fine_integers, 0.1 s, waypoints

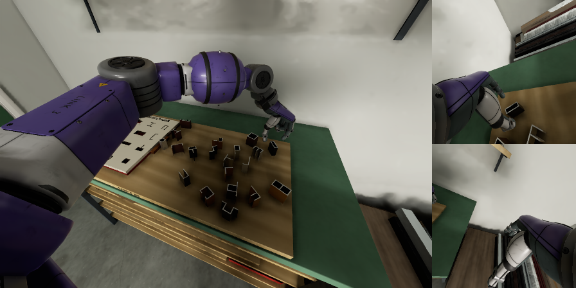R 370 -340 365, 0 0 -100, 97 -26 0, 96, tips 15 -12 123, 21 106 124, 4 106 125, -13 107 122. L 637 35 85, 0 0 -100, -55 83 0, 35, tips 15 -10 125, 15 -77 126, 6 -44 75, -10 -41 66. Base. Head 27 40. Camera 184 39 393, 68 35 -64, 45 -89 0
36961,-33977,36491,24907,19141,59,9600,1495,-1203,12307,2111,10564,12424,395,10632,12533,-1255,10667,12163,63661,3462,8466,-9070,30074,62,3522,1528,-1000,12466,1501,-7652,12557,633,-4392,7477,-956,-4063,6604,0,0,0,4720,6991

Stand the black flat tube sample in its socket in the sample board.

36915,-34008,36529,24907,19141,61,9600,1492,-1200,12307,2112,10562,12425,393,10631,12533,-1256,10666,12164,63670,3418,7799,-9079,30147,-75,1958,1527,-2237,12461,1504,-6731,12564,634,-4393,7468,-962,-4049,6644,0,1,0,4633,6830
